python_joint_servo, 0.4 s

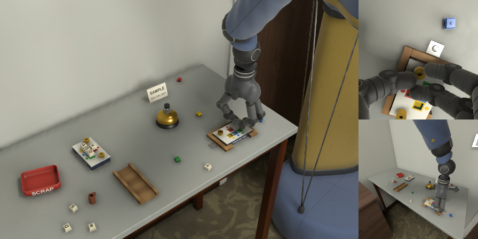R joints 106 26 137 137 39 -24 74, 255 -548 28, 0 0 -100, 64 77 0, 0, tips 0 -14 160, 15 17 162, -15 -1 155. Torso joints 786. Camera 1293 -825 919, -77 7 -64, 9 100 0
arm.servo_j([1.845, 0.461, 2.385, 2.389, 0.675, -0.420, 1.295])
arm.gripper.move(0.000)
arm.move_thumb(0.000, -0.014, 0.160)
arm.move_index(0.015, 0.017, 0.162)
arm.move_middle(-0.015, -0.001, 0.155)
torso.move(0.786)

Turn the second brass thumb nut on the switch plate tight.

arm.servo_j([1.873, 0.498, 2.394, 2.388, 0.634, -0.415, 2.024])
arm.move_thumb(0.000, 0.003, 0.148)
arm.move_index(0.015, -0.005, 0.150)
arm.move_middle(-0.015, -0.006, 0.152)
torso.move(0.785)
